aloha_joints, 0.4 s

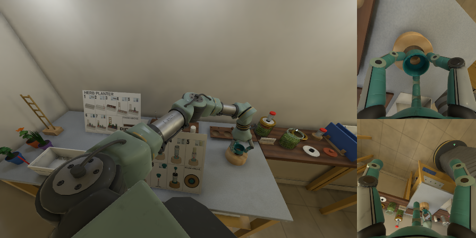R joints 105 -12 85 97 36 118 -68, 447 -444 344, 0 0 -100, -53 85 0, 142, tips 0 -82 147, 71 41 147, -71 41 147. L joints 83 17 -105 53 -98 77 -72, 639 122 88, 2 -19 -98, 12 -97 19, 50, tips 0 32 146, 30 -17 146, -28 -17 146. Torso joints 488. Base. Head 44 40. Camera 89 59 673, 54 54 -64, 70 -71 0
[1.452, 0.305, -1.826, 0.929, -1.713, 1.345, -1.261, 0.35, 0.000, 0.032, 0.146, 0.030, -0.017, 0.146, -0.028, -0.017, 0.146, 1.825, -0.210, 1.488, 1.689, 0.622, 2.056, -1.188, 1.00, 0.000, -0.082, 0.147, 0.071, 0.041, 0.147, -0.071, 0.041, 0.147, 0.488, 0.000, 0.000, 0.000, 0.776, 0.697]

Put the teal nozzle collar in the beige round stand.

[1.427, 0.276, -1.842, 0.887, -1.731, 1.328, -1.259, 0.25, 0.000, 0.017, 0.141, 0.009, -0.005, 0.138, -0.009, -0.006, 0.139, 1.825, -0.210, 1.488, 1.689, 0.622, 2.056, -1.188, 1.00, 0.000, -0.082, 0.147, 0.071, 0.041, 0.147, -0.071, 0.041, 0.147, 0.488, 0.000, 0.000, 0.000, 0.775, 0.697]
